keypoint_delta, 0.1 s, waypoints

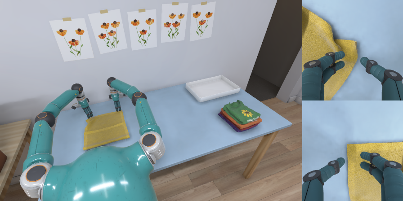R -312 796 975, 0 100 -2, 30 -2 -95, 32, tips 0 -25 146, 12 24 146, -12 24 146. L -527 787 899, 2 100 -1, -69 2 73, 32, tips 0 25 146, 12 -24 147, -12 -24 147. Base. Camera 843, -4 60 80, 100 6 0

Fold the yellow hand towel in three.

R500508500502500497499501506t500500499i500499501m500500501 L499511502503501489505499504t500500500i500500500m500500500 B500500500
